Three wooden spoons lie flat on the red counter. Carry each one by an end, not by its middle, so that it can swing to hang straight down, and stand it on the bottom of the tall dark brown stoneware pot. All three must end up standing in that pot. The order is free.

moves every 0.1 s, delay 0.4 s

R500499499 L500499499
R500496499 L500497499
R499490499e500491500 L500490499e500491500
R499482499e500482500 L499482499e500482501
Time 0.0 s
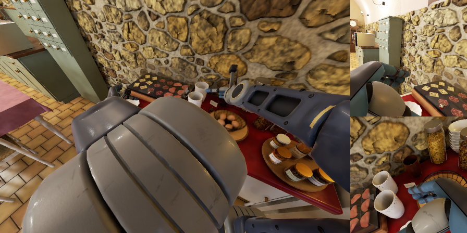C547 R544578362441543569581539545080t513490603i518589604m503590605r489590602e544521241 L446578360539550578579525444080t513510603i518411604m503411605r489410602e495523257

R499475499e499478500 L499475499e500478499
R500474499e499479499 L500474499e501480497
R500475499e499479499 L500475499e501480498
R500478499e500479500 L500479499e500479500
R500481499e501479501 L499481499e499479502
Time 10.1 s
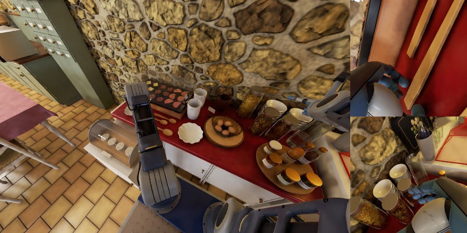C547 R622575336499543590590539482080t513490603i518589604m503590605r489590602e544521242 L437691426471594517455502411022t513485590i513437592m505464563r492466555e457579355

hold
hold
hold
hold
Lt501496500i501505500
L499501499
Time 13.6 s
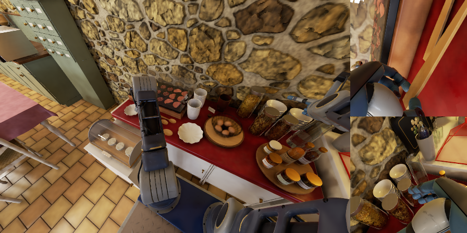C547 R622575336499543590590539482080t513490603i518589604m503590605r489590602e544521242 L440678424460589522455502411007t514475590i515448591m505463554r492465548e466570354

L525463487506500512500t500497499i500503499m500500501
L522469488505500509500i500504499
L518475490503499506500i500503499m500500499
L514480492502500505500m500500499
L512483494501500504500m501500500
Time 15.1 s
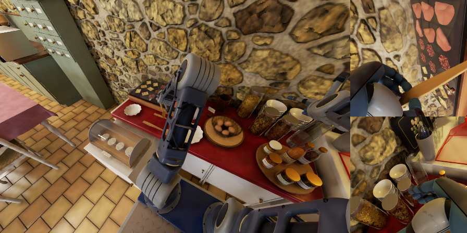C547 R622575336499543590590539482080t513490603i518589604m503590605r489590602e544521242 L471627415432560543448502414007t514475591i515449592m505463557r492465550e514541324

L542466505501510501500
L545471505500511501500
L548476505500511500500
L549480506501511500500
L551485506501511500500
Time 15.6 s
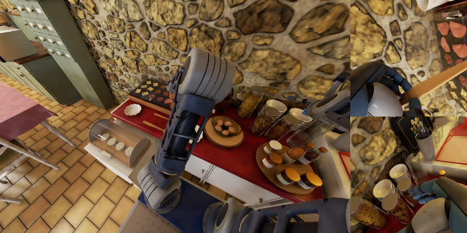C547 R622575336499543590590539482080t513490603i518589604m503590605r489590602e544521242 L491605418438555556434503425007t514475591i515449592m505463557r492465550e515532308

L552490506500510499500
L553494506500510499500
L552497506500511500500
L552498506500511500500
L553499506500511500500
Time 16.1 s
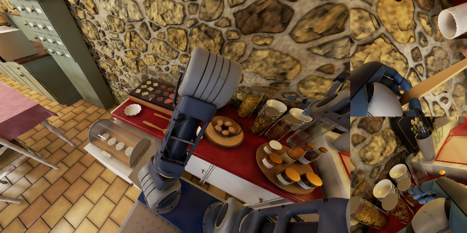C547 R622575336499543590590539482080t513490603i518589604m503590605r489590602e544521242 L519594422450554568420503440007t514475590i515449592m505463557r492465550e515530303

L554499506500511500500
L553499506500511500500
L553499506500511499500
L550499506500511499500
L545499505501510500500
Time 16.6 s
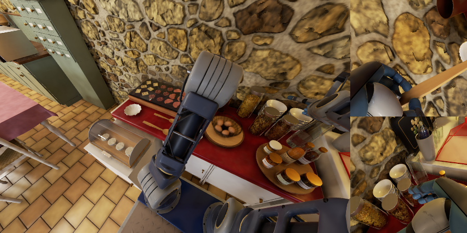C547 R622575336499543590590539482080t513490603i518589604m503590605r489590602e543521242 L548593426465555576410502456007t514475590i515449592m505463557r492465550e519534308

L538499504501508500500
L528499503500506500500
L516499502
L506499500
L502499498500501499500
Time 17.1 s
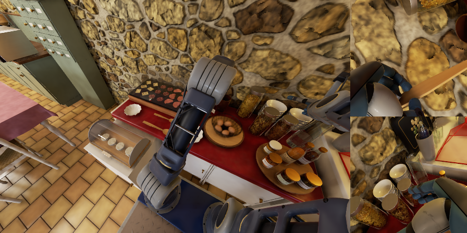C547 R622575336499543590590539482080t513490603i518589604m503590605r489590602e543521242 L576594429479554581403502474007t514475590i515449592m505463557r492465550e522540318

hold
hold
L505499503501500500500
L510500508502500500500
L518500513503500500500
